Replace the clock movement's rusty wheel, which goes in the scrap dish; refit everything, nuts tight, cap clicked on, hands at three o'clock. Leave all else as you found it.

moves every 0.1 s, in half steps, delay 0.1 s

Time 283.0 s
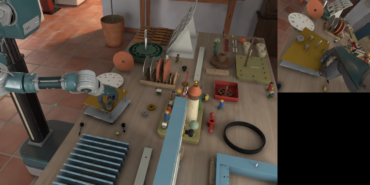C538 R462678456500600499559500581019t515529625i524564626m506564625r490540566l478539559e369623428

R537500455e540496514
R564502459t500501500
R551502485t499500500m499493498
R507498526
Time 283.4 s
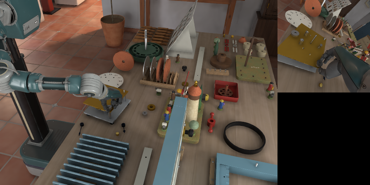C538 R472679451499600500559500581019t515530624i524564626m506564625r490540566l478539559e379623433

R462496549m500499500
R433496541
R444498518t508504500
R492498478t506505499m500501500
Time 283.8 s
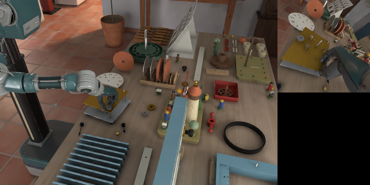C538 R462679456500600500559500581020t514529625i524564626m506563625r490540566l478539559e369622428

R538500454t501501500
R564502459
R550502486m499493498
R505498525
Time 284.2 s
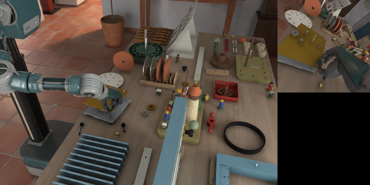C538 R472679450500600500559500581020t515530625i524565626m506564625r490540566l478539559e379623433

R462496549m500499500e467494481
R435496542
R444498518t507504500
R491498477t505506499
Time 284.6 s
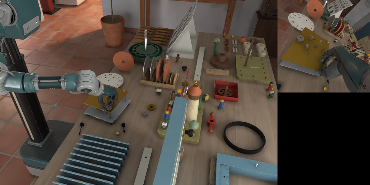C538 R462679457500600500559500581020t514528625i524564626m506563625r490540566l478539559e369622428

R537500455t501502499
R564502459
R551502485m499493498
R507498526
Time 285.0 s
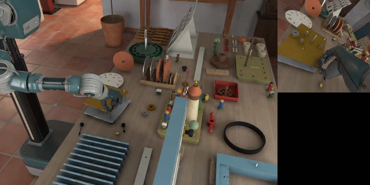C538 R472679450500600500559500581019t515531624i524565626m506564625r490540566l478539559e379623433

R462496549t500499500m499500500
R435496542m500501500
R444498518t508503500
R489498478t506505500e495494496
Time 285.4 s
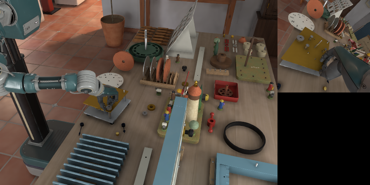C538 R462679457500600500559500581020t514528624i524564626m506564625r490540566l478539559e369623428

R534500455t501502500
R560500461
R553502476t499500500m499493498
R527498489
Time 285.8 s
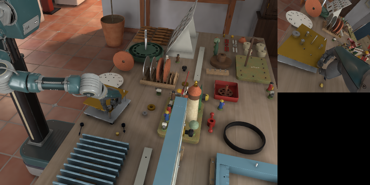C538 R472679450499600500559500581019t515530624i524564626m506564625r490540566l478539559e379623433

Rm500499500
hold
R498498506
hold
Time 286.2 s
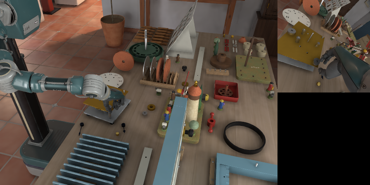C538 R472679449500600500559500581019t515530624i524564626m506563625r490540566l478539559e379623433

hold
R502500504
hold
hold
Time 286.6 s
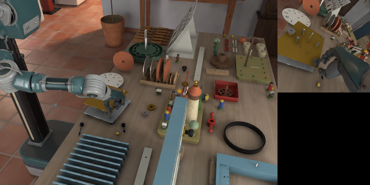C538 R473679450500600500559500581019t515530624i524564626m506563625r490540566l478539559e380623433

hold
R484500510t500495500i500505500m500505500
R470502517m500506500
R469502519
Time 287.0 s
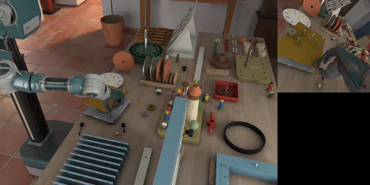C538 R470680451500600500559500581026t515527624i524567626m507567625r490540566l478539559e377623432

R477500515
R488500511
hold
hold
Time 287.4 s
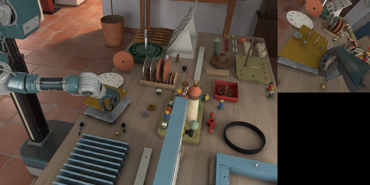C538 R467680453500600500559500581029t515525624i524568625m507569625r490540566l478539559e374623431

Ri499501500
Rt500503500i500497500m500497500
Rt500505500i500495500m500495500
Ri500495500
Rt500501500i500494500m500495500
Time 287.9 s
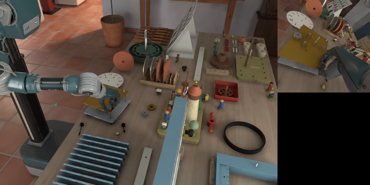C538 R467680453500600500559500581022t515528624i524565626m507565625r490540566l478539559e374623431

Rt500499500i500494500m500495500
Ri500496500m499500500
Rt501514496i499494497m499495497r500500499l501501499
Rt502526491i498489495m499490495r500500497l501501498
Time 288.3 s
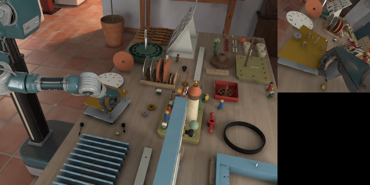C538 R467680454500600500559500581019t515528624i524561626m506563625r490540566l479539559e374623431

R497500500500504500500t502522493i498490496m500491496l501500497
R499498502500522500500t502521493i498489496m500490496r500500497l500500497
R497498503500542500500t502521493i498488496r500500497
R497498503498552499500t503523492m500489495r500500497l500500498e468486482
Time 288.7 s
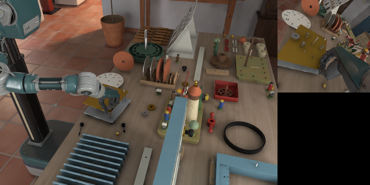C538 R467680453500600500571500570016t513530624i524561625m506563625r490540562l479539556e371623429

R499498502498556499500t505524492m500488495r500500497l500501498
R499498502500556500500t507525491i497488496r500500497l500501498
R499498502499556502500t509525491m499486494r500501498l500501498
R500498500499556502500t512526490
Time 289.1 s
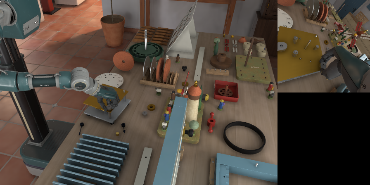C538 R467680454499600500593501537015t507532623i525558625m507564625r490541559l479540553e365620426

R501498498498552499500t515527490i497489496m499484493r499501499l500501499
R498498499498534499500t516529488i497489495r499501499
R498498499t517530488i496488495m499483492
Rt519531487i496486494m498482492r500501499
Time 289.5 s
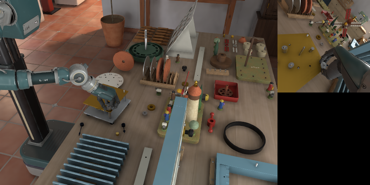C538 R467680454500600500599500513014t506532623i525559625m507563625r490542558l478541552e364620426

hold
R499498502500506500500t519533485i497484493m498482491r500501499l500500499
R497498503500528500500
R497498503499546502500t519534484i496483493m499483492r500501499
